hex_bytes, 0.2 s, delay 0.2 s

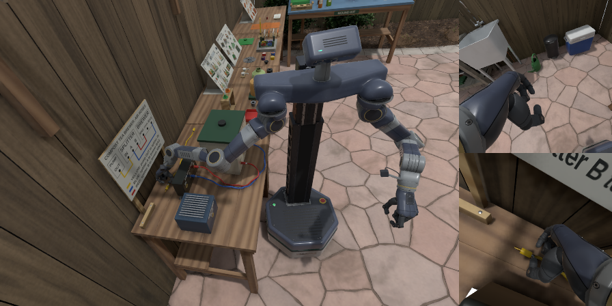R -508 1044 839, 9 96 -27, -97 14 20, 14, tips 17 26 106, 18 67 107, 6 44 74, -10 40 66, -21 39 60. L 506 934 477, -29 96 0, 0 0 100, 14, tips 17 -26 107, 17 -68 107, 7 -43 74, -5 -39 67, -29 -38 58. Base. Camera 1868, -10 71 70, 99 14 0

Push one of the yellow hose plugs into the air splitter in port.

7E07F486E800800800D9C800800800800800800800800800800800800800800800800800800800800800D98800800800800800800800800800800800800800800800800800800
